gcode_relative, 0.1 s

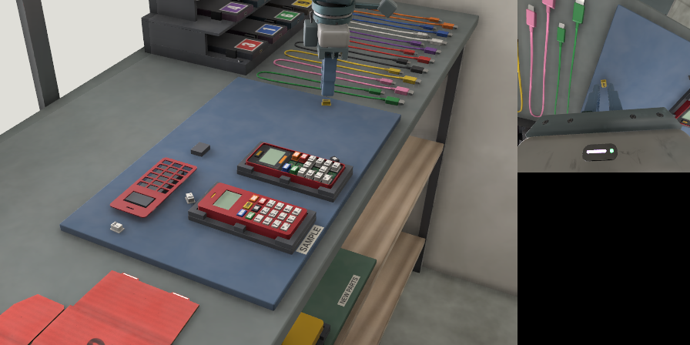R 572 -156 49, 0 1 -100, -37 93 1, 14. Camera 301 816 556, 31 -76 -57, -92 -38 0

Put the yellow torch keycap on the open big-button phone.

G91 G1 X0.0 Y-0.9 Z-1.1
